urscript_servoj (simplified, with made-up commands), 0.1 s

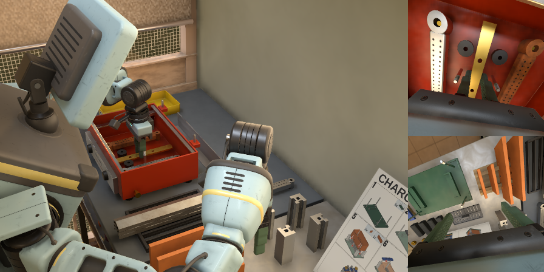R joints 130 57 -71 104 -78 114 -129, 477 -318 242, 0 0 -100, 0 100 0, 110. L joints 116 69 -88 124 87 -89 60, 423 321 49, 0 0 -100, -9 100 -1, 22. Torso joints 344. Base. Camera 107 -1007 943, 32 79 -53, 93 -37 0
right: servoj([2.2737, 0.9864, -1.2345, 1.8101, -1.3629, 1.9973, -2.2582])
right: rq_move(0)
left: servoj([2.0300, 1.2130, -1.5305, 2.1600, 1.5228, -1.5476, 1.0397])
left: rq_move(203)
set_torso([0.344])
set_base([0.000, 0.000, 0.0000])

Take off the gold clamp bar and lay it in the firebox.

right: servoj([2.2726, 0.9875, -1.2349, 1.8109, -1.3632, 1.9965, -2.2585])
left: servoj([2.0135, 1.2118, -1.5437, 2.1578, 1.5010, -1.5266, 1.0414])
left: rq_move(255)
set_base([0.000, 0.000, 0.0003])
